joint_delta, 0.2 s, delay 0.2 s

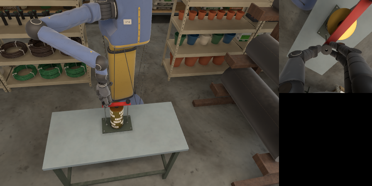R joints 104 59 -115 113 -76 1 120, 666 -407 304, -1 0 -100, 92 39 -1, 22, tips 0 -22 176, 15 21 177, -15 24 178. Torso joints 928. Base. Camera 1536 -564 1345, -61 31 -73, 37 92 8

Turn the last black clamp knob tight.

R463506543494486491905485t500523490i500485494m500478492 T507 B500500500
